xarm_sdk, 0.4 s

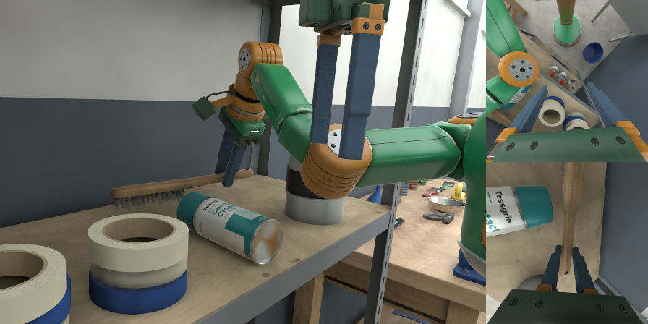R 403 -381 85, 15 -46 -88, 42 -77 48, 21. L 328 -32 204, 0 0 -100, 0 100 0, 80. Camera 453 325 245, -11 -98 -19, -99 10 7
right.set_servo_cartesian([403.3, -380.8, 84.6, 151.5, 4.1, 26.1])
right.set_gripper_position(227)
left.set_servo_cartesian([327.9, -32.0, 204.3, -180.0, 0.0, -180.0])
left.set_gripper_position(850)

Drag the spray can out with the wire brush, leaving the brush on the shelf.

right.set_servo_cartesian([447.7, -418.6, 65.5, 154.2, 3.8, 18.9])
right.set_gripper_position(0)
left.set_servo_cartesian([329.6, -34.1, 203.9, -180.1, -0.1, -180.0])
